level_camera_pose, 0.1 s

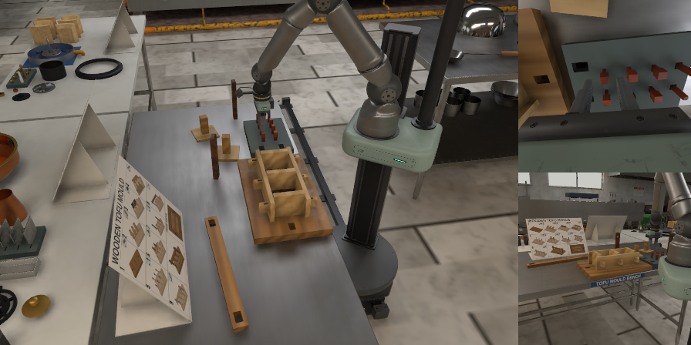R 6 863 1435, 0 100 0, -16 0 99, 36. Base. Camera 969, 0 61 79, 100 1 0
R501716609500600500484500599036 B500500500

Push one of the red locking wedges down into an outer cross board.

R501717609500600500484500599036
